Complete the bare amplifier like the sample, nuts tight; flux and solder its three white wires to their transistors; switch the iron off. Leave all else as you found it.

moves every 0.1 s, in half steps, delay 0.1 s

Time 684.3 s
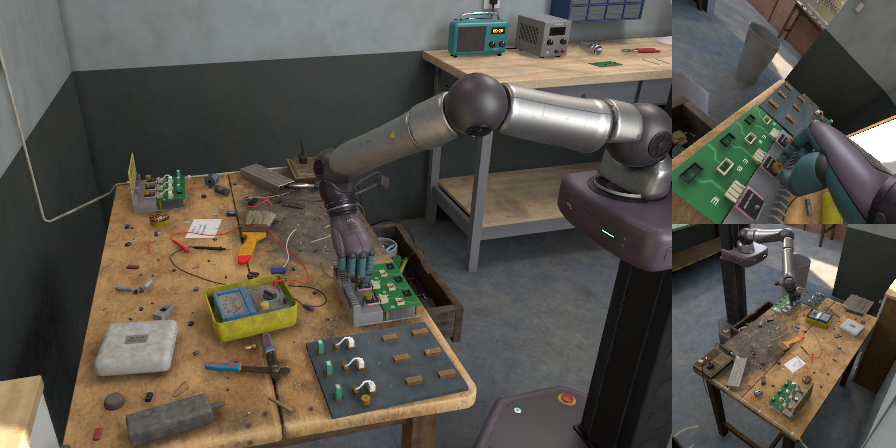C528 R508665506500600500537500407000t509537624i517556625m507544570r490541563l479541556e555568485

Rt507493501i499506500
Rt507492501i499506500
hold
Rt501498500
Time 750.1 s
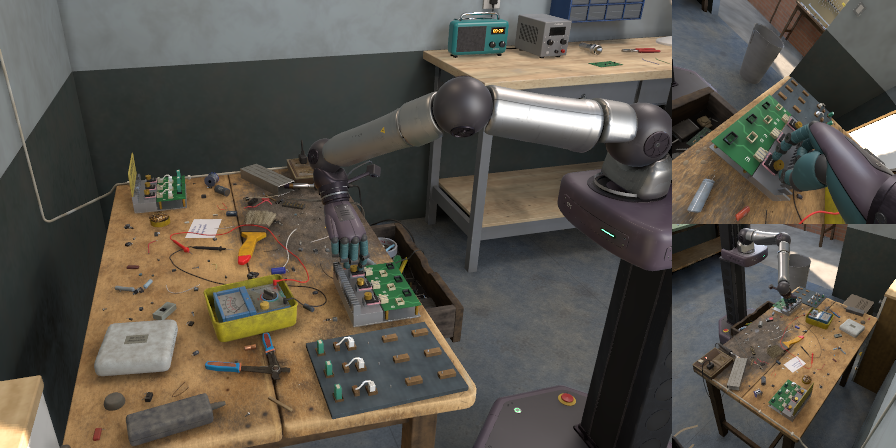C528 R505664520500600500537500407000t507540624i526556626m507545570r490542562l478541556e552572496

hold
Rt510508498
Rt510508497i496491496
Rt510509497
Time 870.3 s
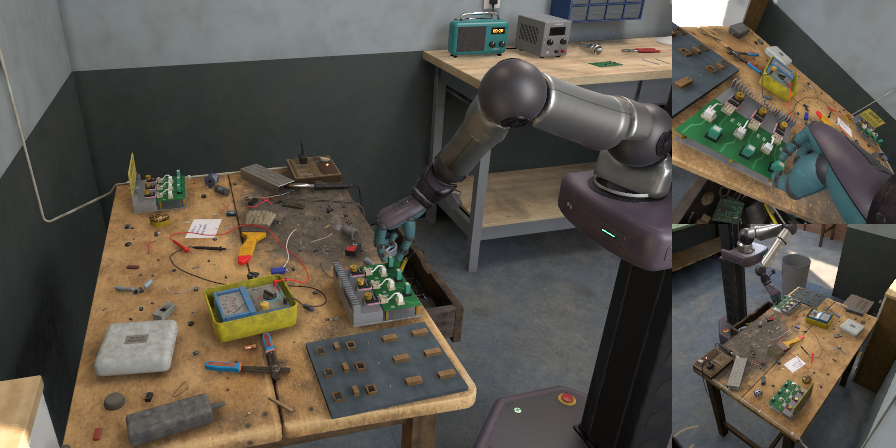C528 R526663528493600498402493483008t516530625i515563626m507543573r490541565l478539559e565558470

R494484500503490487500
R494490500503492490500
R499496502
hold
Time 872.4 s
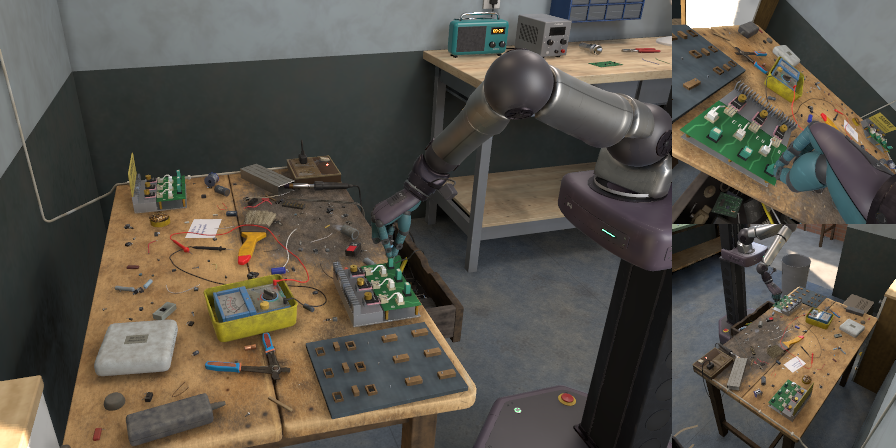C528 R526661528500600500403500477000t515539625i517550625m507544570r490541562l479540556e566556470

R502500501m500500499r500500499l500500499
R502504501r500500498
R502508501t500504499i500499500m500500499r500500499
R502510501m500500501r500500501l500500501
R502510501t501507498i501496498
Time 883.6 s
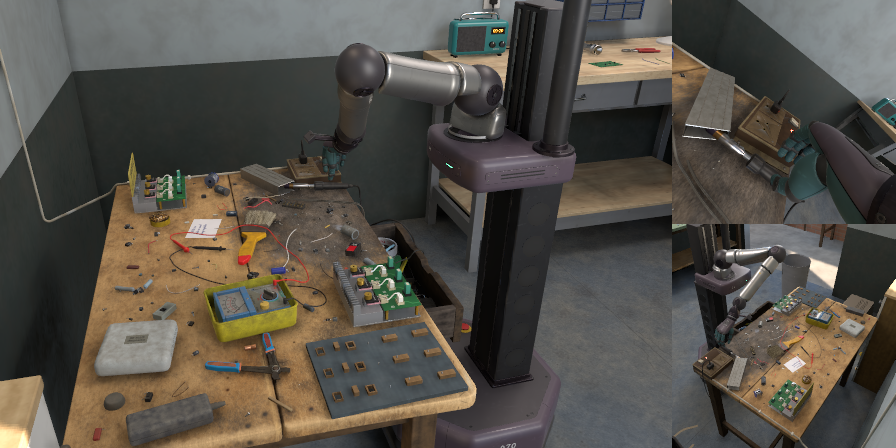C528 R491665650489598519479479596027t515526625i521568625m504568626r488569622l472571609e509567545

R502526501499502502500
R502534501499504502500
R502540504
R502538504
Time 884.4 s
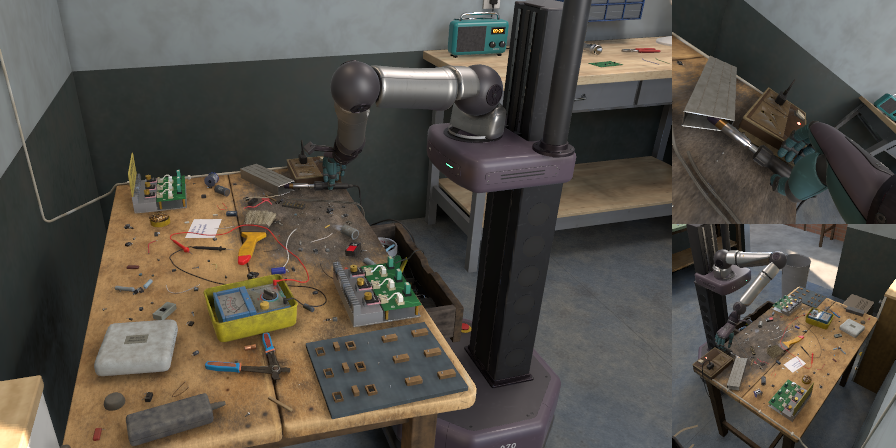C528 R492673651489598519481479596027t515526625i521568625m504568626r488569622l472571609e507576545

hold
hold
hold
Rt500506499i500496500m500496500r500495500l500495500
Rt500506500
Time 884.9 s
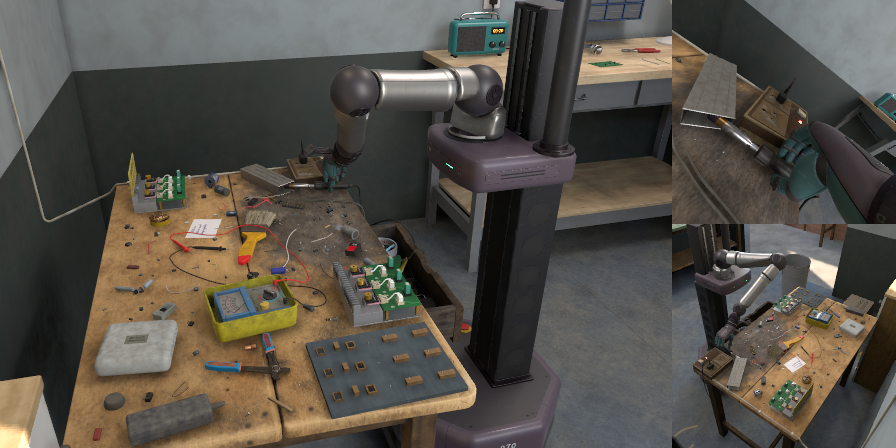C528 R491674651489598519481479596026t515526625i521567625m504566625r488568622l472570609e507577545

R502500501i500496500m500495500r500495500l500495500
Rt500502500i500499500m500499500r500495500l500495500
Rt501510497i500495499m500498499
Rt502517494i500491497m500496498
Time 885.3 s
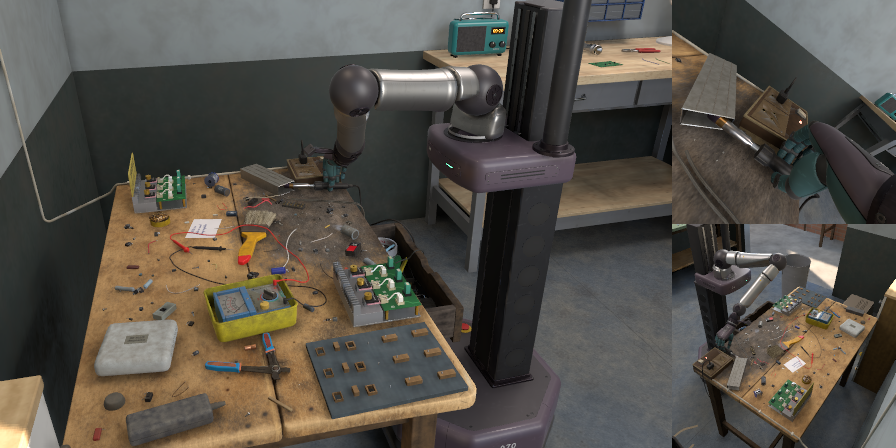C528 R491674651489598519481479596020t515529625i521565626m504564626r488562622l472564609e506577545

Rt502519493i500490497m500495498r500497499
R502498501t501520493i500488496m500493497r500496499l500498500
Rt501519494
Rm500493498
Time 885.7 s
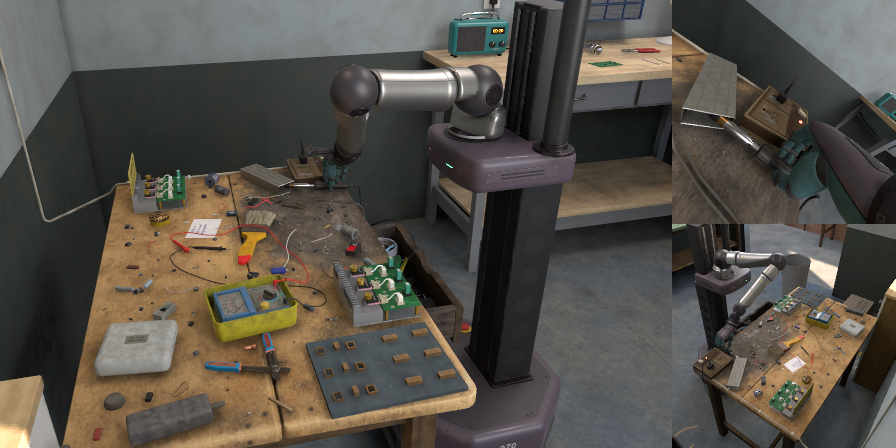C528 R491674651489598519481480596018t516531624i521564625m504563625r487561622l472561609e507577545

Ri499489497m500494498
hold
hold
R504498501
R506498502t499514496i500493498m501496499
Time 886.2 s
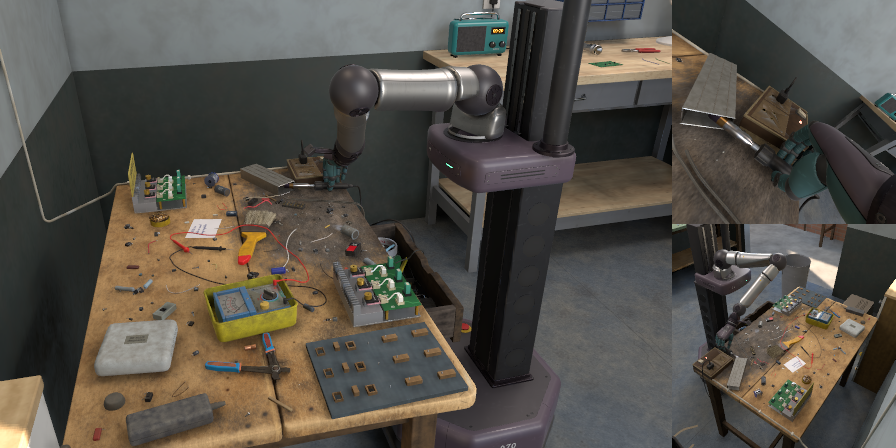C528 R491674651489598519481479596018t516530624i521564625m504562625r487560622l472560609e507577545

R513496503
R523496504
R537494506
R547494506
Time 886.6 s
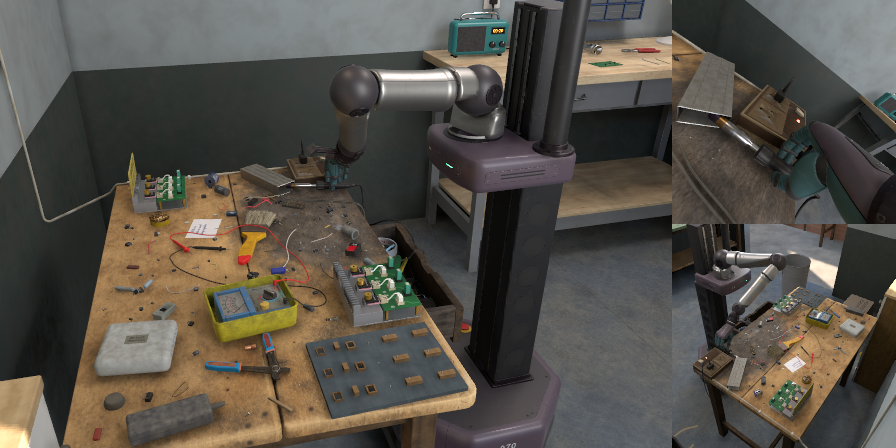C528 R494674652489598519481479596018t515530624i521564625m504563625r487560622l472560609e507577545

R558490510
R563482509t499516495
R560462509t500518494i500491497
R553436509t500520493i500490497m500495498e507456501
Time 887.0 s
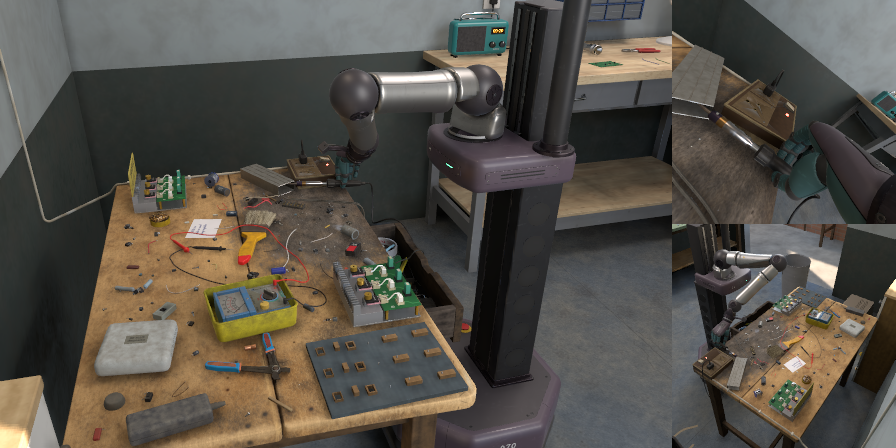C528 R503672653489598519481479596018t515530624i521564625m505563625r487560622l472560609e507579545

R539402507t500521493e517406504
R527374505r501497499
R511352499501500498500t500520493r501496499
R497346497503498497500
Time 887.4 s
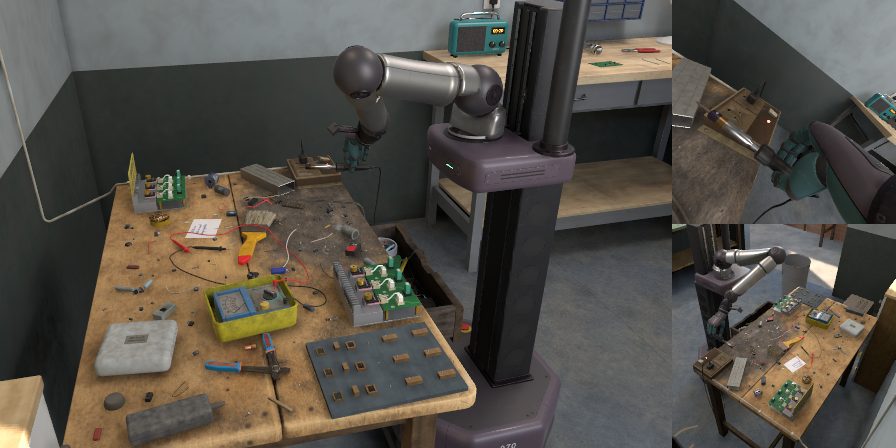C528 R508655654489598519481479596018t515530624i521563625m504563625r488560622l472560609e511561546

R472356489504494493500
R443374483506488490500
R407402471509482484500
R376424463513476479500
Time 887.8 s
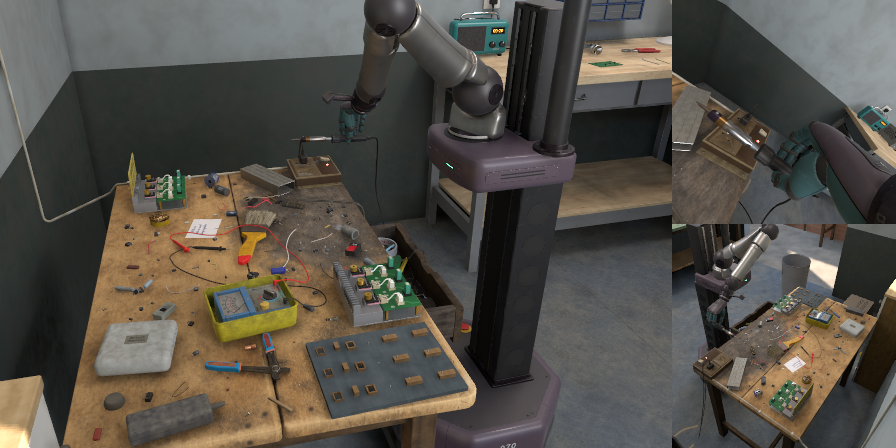C528 R503636652492598521476478595018t515530624i521563625m504563625r488560622l472560609e524539548

R352444455515470476500
R340456450518468476500e514480514
R333466447521466476500e490498515
R331474445522466477500
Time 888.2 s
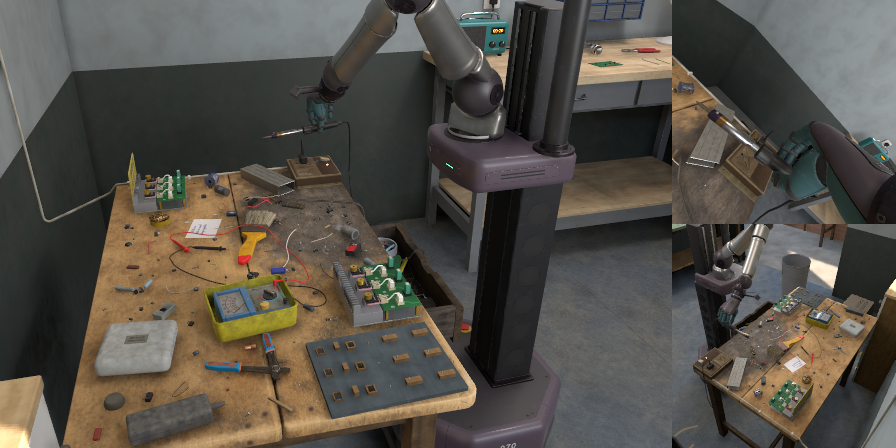C528 R481627645501596528460475588018t515530624i521563625m504563625r488560622l472560609e532529550

R331484445524466478500
R331494445524466478500
R331502445525466480500
R331512445525466480500
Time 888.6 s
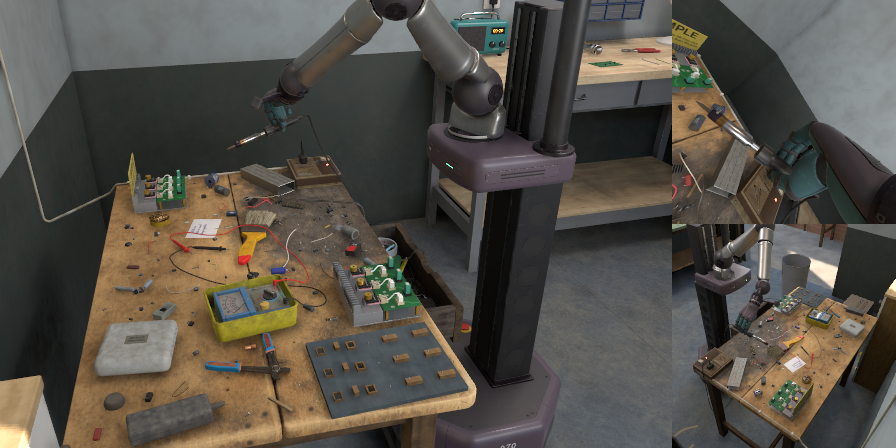C528 R455624637507591541441471575018t515530624i521563625m504563625r488560622l472560609e527532551

R332520444526466482500
R334528445527468484500
R338534446527468486500
R347540448527468486500
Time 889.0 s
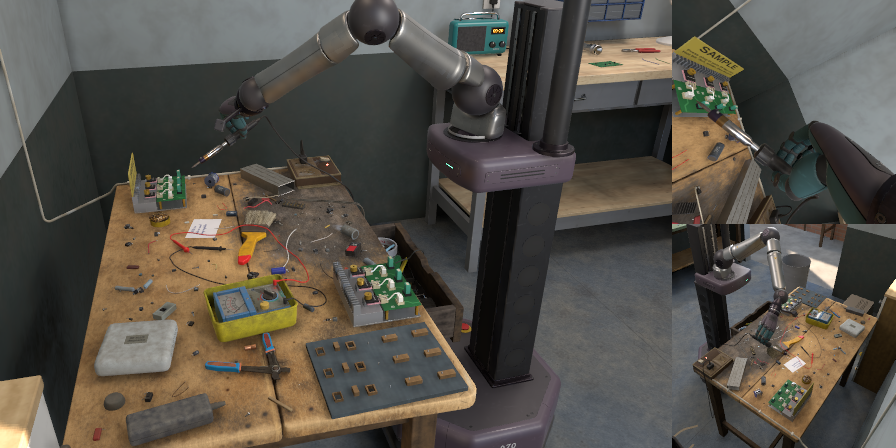C528 R428627629508583555426468559018t515530624i521563625m504563625r488560622l472560609e517544552

R367546455525472490500
R392550463519476493500
R424548475514484496500
R450542484508488499500
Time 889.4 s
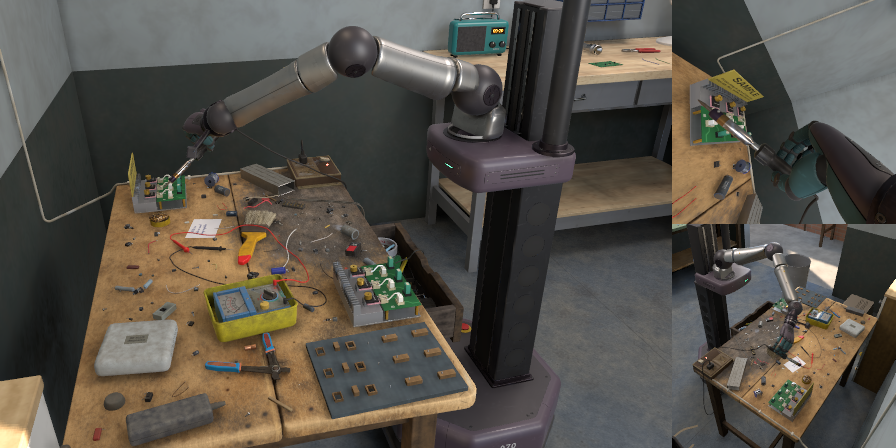C528 R406635622504575566416466543018t516530624i521564625m504563625r488560622l472560609e505563555

R475532492
R488522498503496500500
R497512500
hold
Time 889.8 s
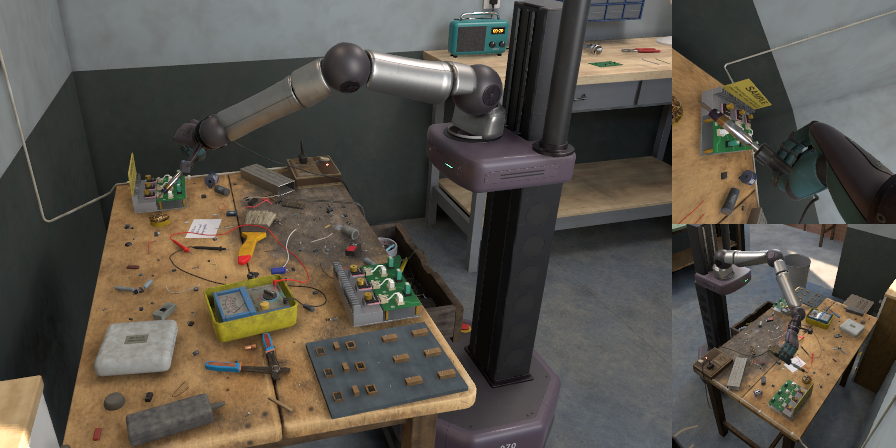C528 R403640621502573568415466540018t516530624i521564625m504563625r488560622l472560609e503568555

hold
hold
hold
hold
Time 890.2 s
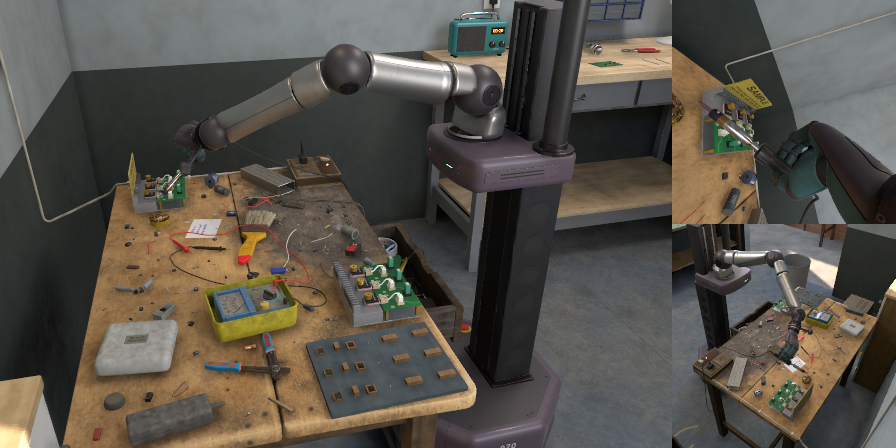C528 R403640621502573568415466540018t516530624i521564625m504563625r488560622l472560609e503569555

hold
hold
hold
hold
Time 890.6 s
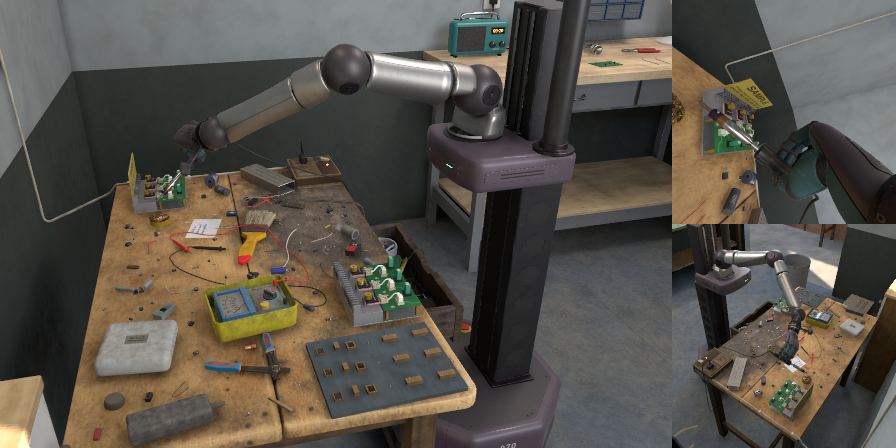C528 R403640621502573568415466540018t516530624i521564625m504563625r488560622l472560609e503569555

hold
hold
hold
Rt498520493i499490497m500494497r500496498
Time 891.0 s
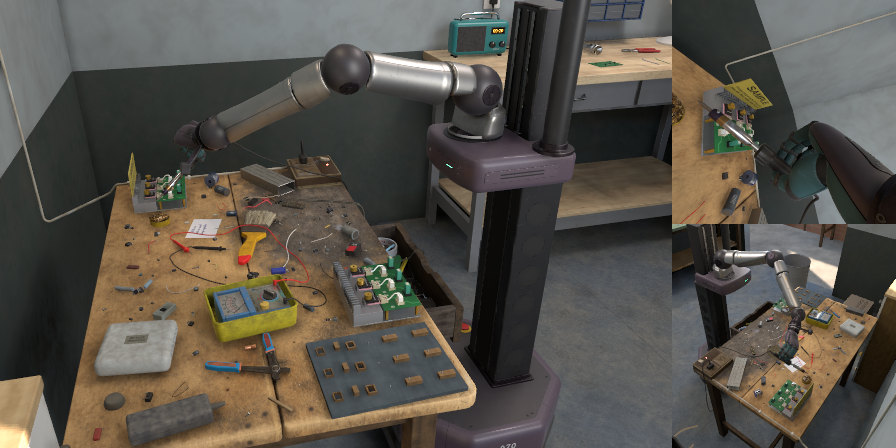C528 R403640621502573568415466540018t516530624i521564625m504563625r488560622l472560609e503569555

hold
R503500500
R503504500
R503510500e498504506
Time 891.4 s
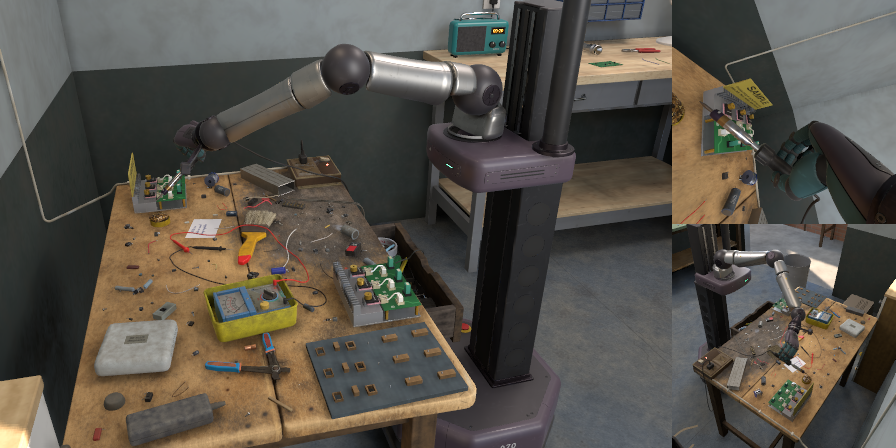C528 R403640621502573568415466540017t515530624i520564625m504562625r488559621l472560609e503569555

R503520500
R504528498
R506534500
R507536498
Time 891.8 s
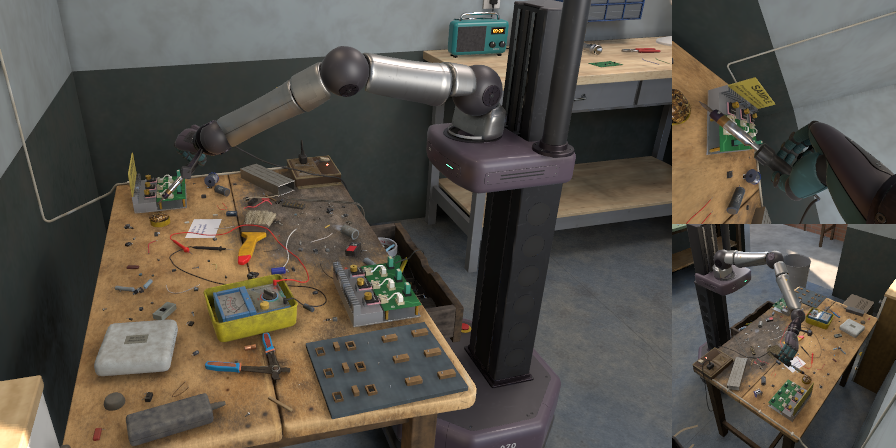C528 R403643621502573568415466540017t515530624i520564625m504562625r488559621l472560609e503570555

R504532498
R504526498
R503518500
R503510500
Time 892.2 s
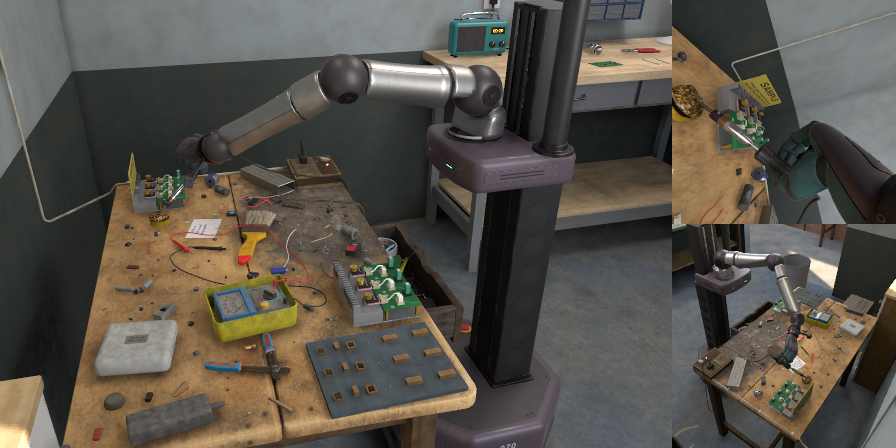C528 R404649620502573568415466540017t515530624i520564625m504562625r488560621l472560609e502574555

hold
hold
R502500501
hold
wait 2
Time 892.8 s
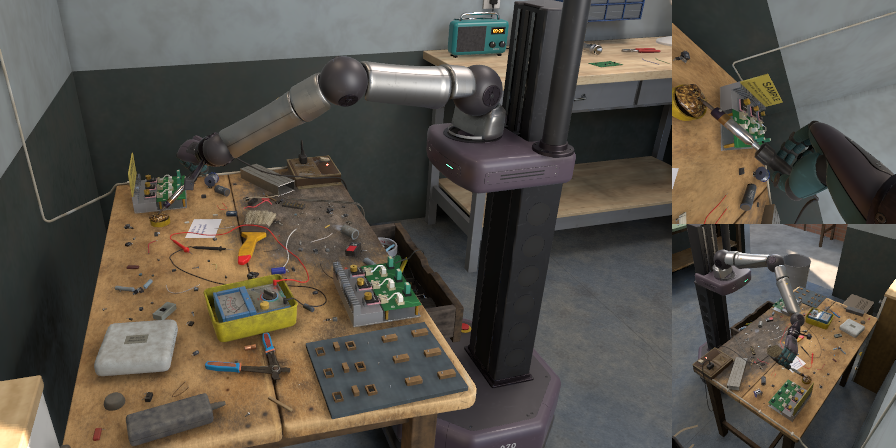C528 R404650620502573568415466540017t515530624i520564625m504562625r487559621l472560609e502575555

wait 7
R502500501
hold
hold
hold
hold
R502496501t497520493m500495498r501498499
R502490501
R502474501
R505456504
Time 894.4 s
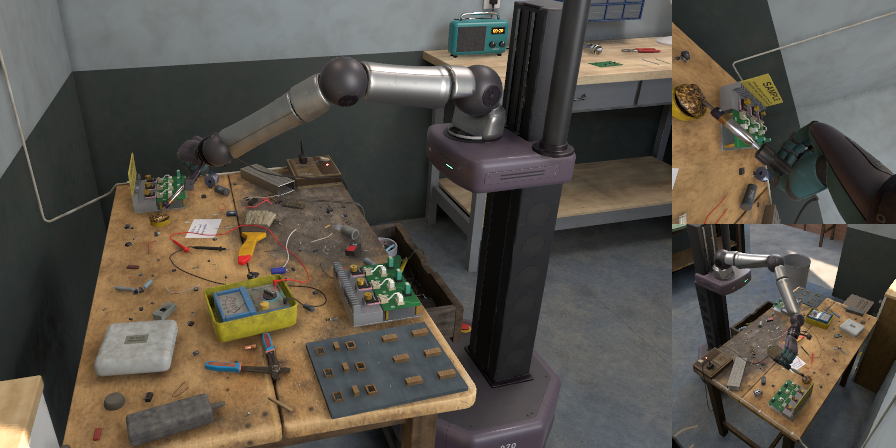C528 R404650620502573568415466540018t515531624i520564625m504562625r488560621l472560609e502575555

R511436512500504500500
R522422527498510499500
R538420551498520499500
R556424574497530497500
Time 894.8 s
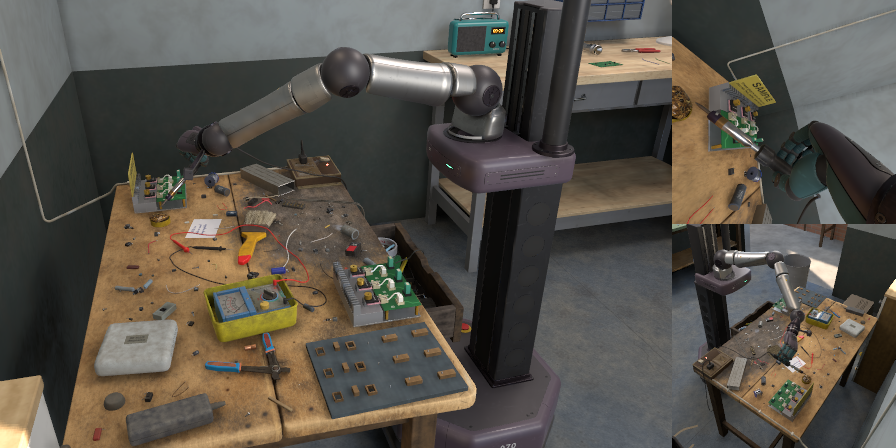C528 R405642622503573568415466541018t514531624i520563625m504563625r488561622l472560609e503569555

R572442598497538497500
R586460615495544496500
R595480629495550496500
R597498633495550496500
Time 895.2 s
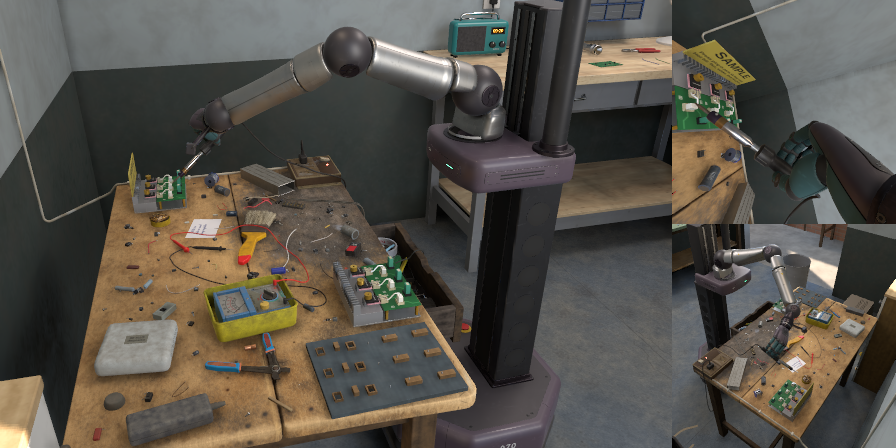C528 R416632637518574564425468558018t514531624i520563625m504563625r488561622l472560609e503559562

R592518626495548496500
R583536613495544496500
R568550590496536499500t500520493m501494498r500497499
R552560568497526500500
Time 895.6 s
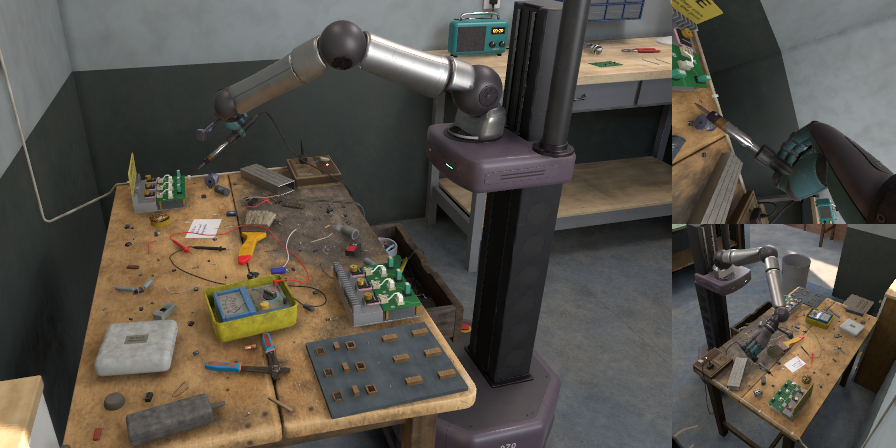C528 R429634654533575557440471574018t514531624i520563625m504563625r488561622l472560609e501560569

R533558541497516500500
R520554523
R508540509500504500500
R505528504
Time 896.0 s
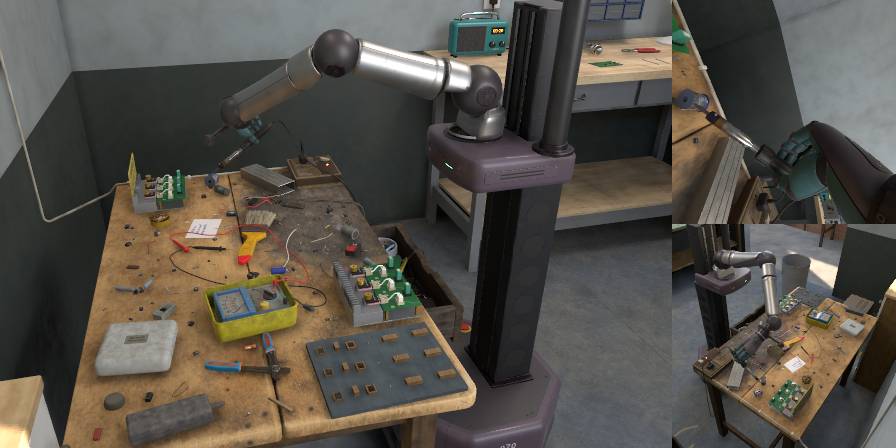C528 R436644662540576551449473581018t514531624i520563625m504563625r488561622l472560609e497566574

R502514501
hold
hold
hold
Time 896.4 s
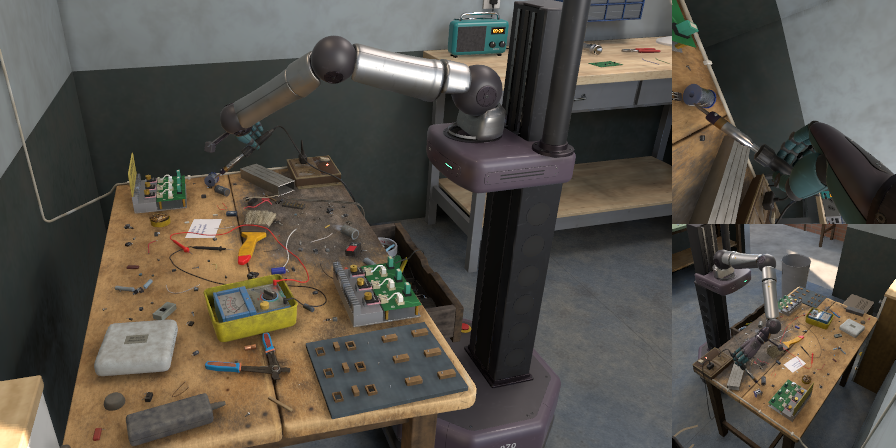C528 R436647663540576551449472582018t514531624i520563625m504563625r488561622l472560609e497568574

hold
hold
hold
R503496500
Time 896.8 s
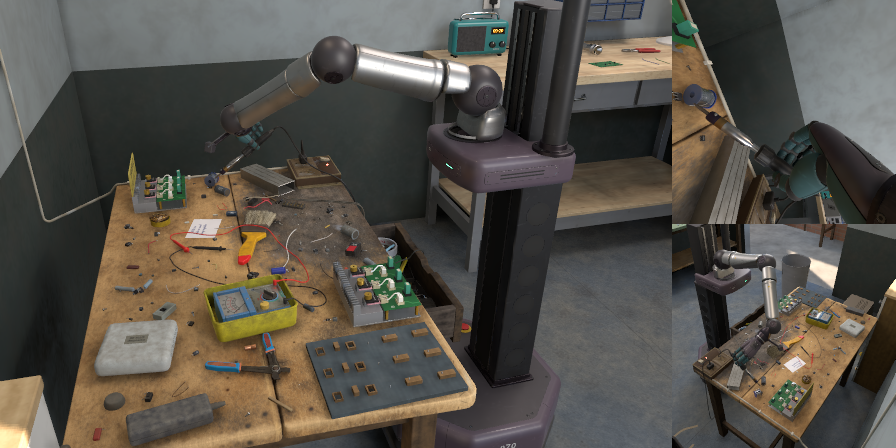C528 R436647663540576551449472582018t514531624i520563625m504563625r488561622l472560609e497568574

hold
Rt501520494
R501498498
R501498498
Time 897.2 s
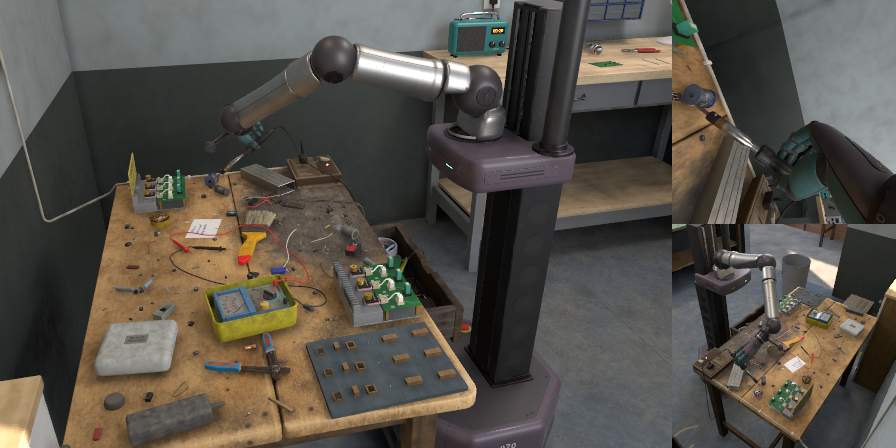C528 R436647663540576551449472582018t514531624i520563625m504563625r488561622l472560609e497568574

hold
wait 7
R502500501
R500502503
R498508506
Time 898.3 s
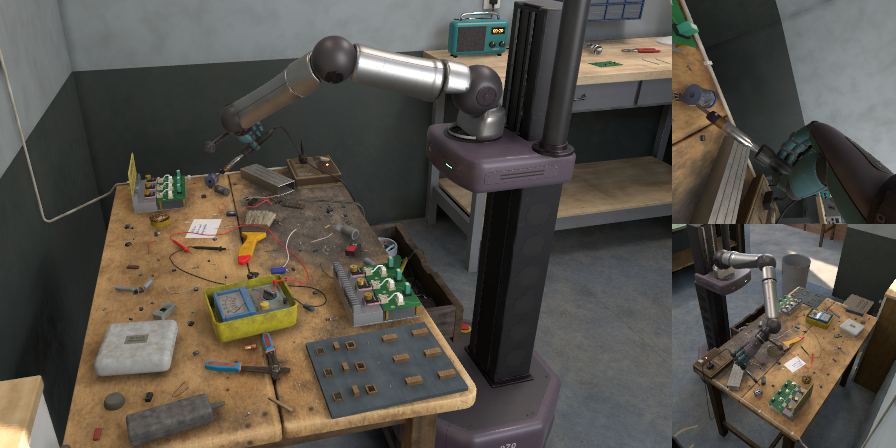C528 R436647662540576551449472582018t515531624i520563625m504563625r488561622l472560609e497568574

R496510505
R498512506
R500510503
R502508501
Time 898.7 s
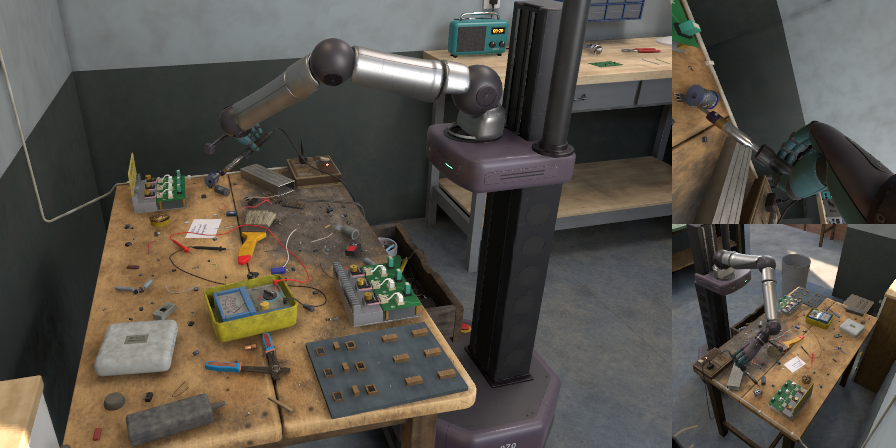C528 R436648663540576551449472582018t515531624i520563625m504563625r488561622l472560609e496569575

hold
hold
hold
hold
R502500501
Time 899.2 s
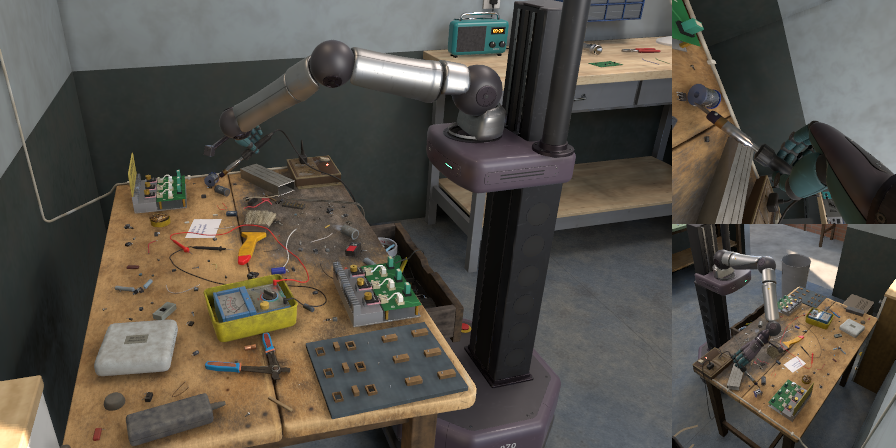C528 R436649663540576551449472582018t515531624i520563625m504563625r488561622l472560609e496570575

hold
hold
hold
Rt502520493r500498499
R501498498
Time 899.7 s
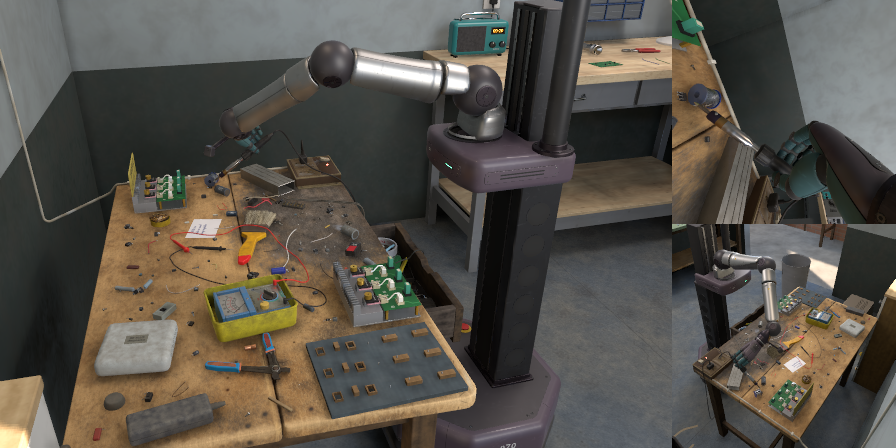C528 R436650663540576551449472582018t515531624i520563625m504563625r488561622l472560609e496570575

hold
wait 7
R503500500
hold
hold
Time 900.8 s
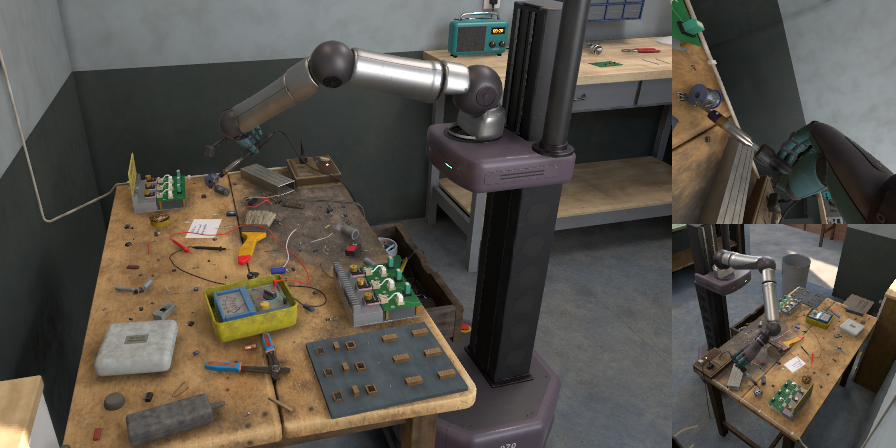C528 R436650663540576551449472582017t516531624i521564625m505563625r488561621l472560609e496570575

hold
Rt500520493r500499500
R502498501
hold
